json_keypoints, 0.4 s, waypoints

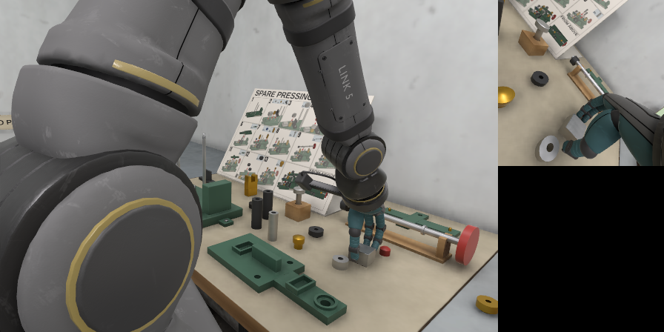R 473 178 844, 0 0 -100, 94 34 0, 43, tips 12 11 104, 18 67 106, 3 67 105. Base. Camera 63 -188 1117, 44 86 -25, 89 -45 3
{"arm": {"points": [472.6, 177.7, 964.1, 442.7, 166.7, 844.1, 502.3, 188.4, 844.1], "thumb": [12.5, 11.3, 104.3], "index": [17.8, 67.3, 105.5], "middle": [3.4, 67.3, 105.4]}, "base": [0.0, 0.0, 0.000]}

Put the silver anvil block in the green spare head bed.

{"arm": {"points": [472.6, 177.8, 964.1, 451.6, 170.0, 844.1, 493.4, 185.2, 844.1], "thumb": [14.4, 22.3, 104.3], "index": [17.8, 59.3, 105.5], "middle": [3.4, 59.3, 105.4]}}
